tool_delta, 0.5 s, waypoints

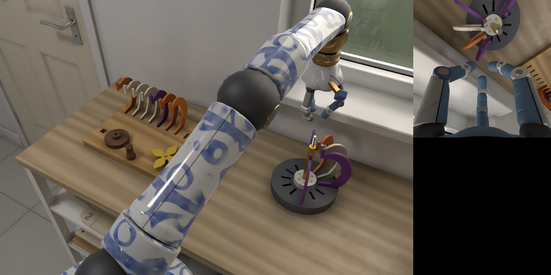R 259 599 735, 4 100 1, -95 4 31, 24, tips 0 -20 147, 17 10 147, -17 10 147. Base. Camera 816, -1 68 73, 100 2 0

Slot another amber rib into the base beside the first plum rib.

R499502500500500500501t500500500i499501500m500500500 B505549500
